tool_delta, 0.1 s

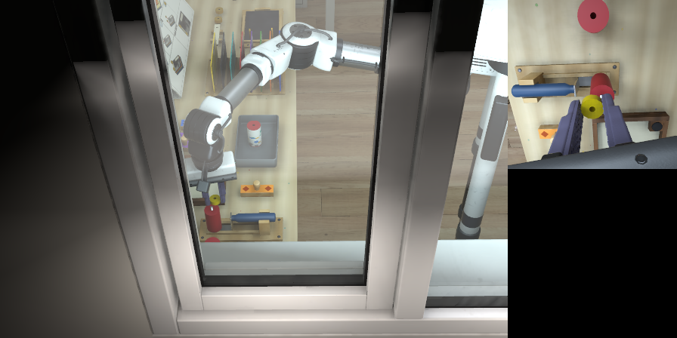R -167 1298 1131, 2 100 0, -99 2 -16, 24. Base. Camera 1433, -4 73 68, 100 6 0

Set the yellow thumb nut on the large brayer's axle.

R491508494500500493477 B500500500
